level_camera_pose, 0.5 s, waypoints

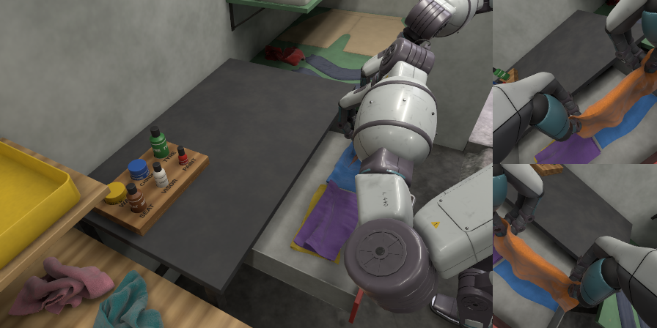R 357 626 922, 17 98 -7, -91 18 36, 0, tips 22 48 151, 30 67 154, 6 67 153. L 265 626 763, 14 98 -11, 77 -17 -61, 0, tips 22 -50 152, 30 -68 154, 6 -66 153. Base. Camera 1560, -5 68 73, 100 7 0
R589657480517598493409518536000t500500500i500500500m500500500 L566656441514598489577483439000t500500500i500500500m500500500 B500500500

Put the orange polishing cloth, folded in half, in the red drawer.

R602669473518598493409520536000t502517494i499485494m500496498 L579669433515598489577481439000t502482493i499514494m500506497
